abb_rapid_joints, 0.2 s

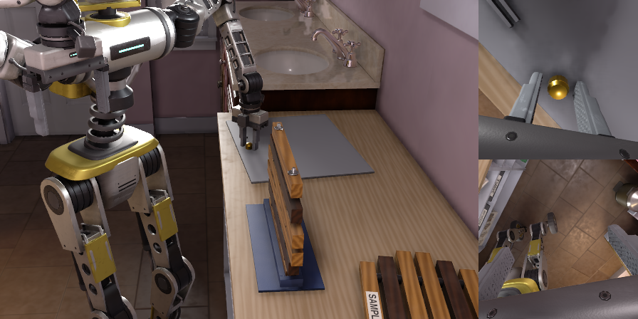R joints -7 123 29 111 -52 95 -147, 336 -322 437, 0 0 -100, 0 -100 0, 110. L joints 70 115 -130 120 -119 37 107, 100 468 22, -1 0 -100, 100 1 -1, 37. Torso joints 468. Base. Camera 1054 -799 778, -55 70 -46, 78 62 1
T_ROB_R: MoveAbsJ [-6.9,123.2,29.1,110.9,-51.9,94.8,-146.7], vmax, fine, tool0;
T_ROB_R: g_MoveTo 110.0;
T_ROB_L: MoveAbsJ [69.8,115.2,-130.1,119.9,-119.3,36.8,106.9], vmax, fine, tool0;
T_ROB_L: g_MoveTo 37.4;
Set_torso [467.8];
Set_base [0.0,0.0,0.0];

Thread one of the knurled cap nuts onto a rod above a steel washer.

T_ROB_L: g_MoveTo 17.4;
Set_base [-0.1,0.0,0.0];
